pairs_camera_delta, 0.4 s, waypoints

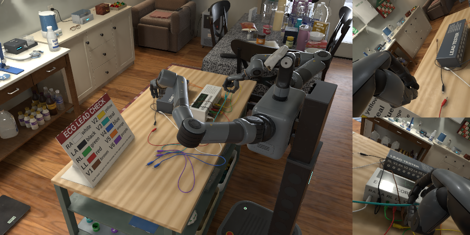R 310 -152 1879, -23 84 49, -80 -45 41, 0, tips 18 38 107, 24 50 108, 6 45 64, -14 43 56. L -86 -113 1637, -7 71 70, 42 66 -62, 0, tips 16 -41 122, 24 -52 125, 6 -51 125, -13 -52 121. Base. Camera 1129, 0 -82 -57

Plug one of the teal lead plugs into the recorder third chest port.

R: position x=+0 y=+0 z=+0 rotation rx=+0.1 ry=+0.3 rz=-0.1 thumb thumb_x=+1 thumb_y=+9 thumb_z=-4 index index_x=-1 index_y=-8 index_z=-5 middle middle_x=+0 middle_y=+0 middle_z=+0 ring ring_x=+0 ring_y=-1 ring_z=+0 | L: position x=+0 y=+0 z=+1 thumb thumb_x=+1 thumb_y=-2 thumb_z=+0 index index_x=+0 index_y=+2 index_z=-1 middle middle_x=+0 middle_y=+1 middle_z=-1 ring ring_x=+0 ring_y=+0 ring_z=+0 | base forward=+0 left=+0 turn_left=+0.0
